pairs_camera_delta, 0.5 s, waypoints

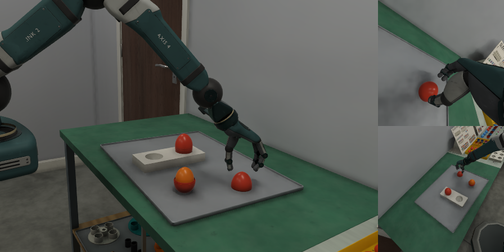R 149 109 959, -3 96 28, 99 -2 17, 55, tips 15 12 125, 24 82 126, 7 82 126. Base. Camera 440, 3 -96 -28

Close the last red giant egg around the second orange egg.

position x=-1 y=+18 z=+6 rotation rx=-0.2 ry=-0.1 rz=-0.1 grip=+8 thumb thumb_x=+0 thumb_y=-4 thumb_z=+0 index index_x=+0 index_y=+4 index_z=+0 middle middle_x=+0 middle_y=+4 middle_z=+0 | base forward=+0 left=+0 turn_left=+0.0
